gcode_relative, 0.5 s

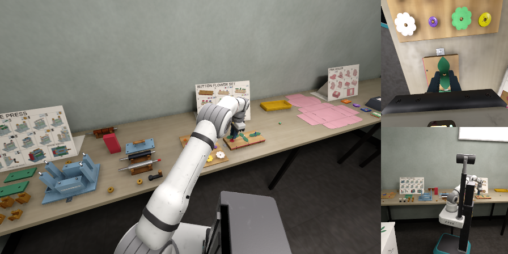R -244 -637 69, 0 0 -100, 43 -90 0, 22. Base. Head -82 39. Camera -66 65 684, 10 -77 -63, -99 -13 0

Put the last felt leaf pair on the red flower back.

G91 G1 X-1.3 Y0.4 Z-7.2 A0.0 B0.0 C0.6 S14.7
